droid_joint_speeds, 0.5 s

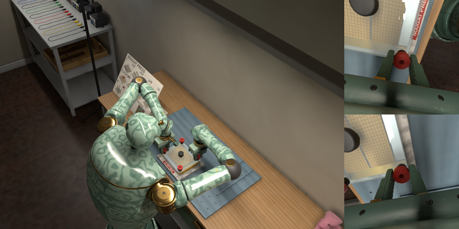R joints 107 18 -103 101 124 -94 21, 448 -37 954, 0 0 -100, 100 -1 0, 29. L joints 113 33 -107 136 118 -89 36, 322 109 953, 0 0 -100, -100 2 0, 28. Torso joints 299. Base. Camera -317 -775 2354, 43 55 -71, 80 -59 2

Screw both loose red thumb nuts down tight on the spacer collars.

[0.32, -0.11, -0.38, -0.01, 0.12, 0.43, 1.97, 0.84, -0.32, 0.06, 0.31, 0.01, 0.06, -0.37, -2.05, 0.83, -0.001, 0.000, 0.000, 0.000]
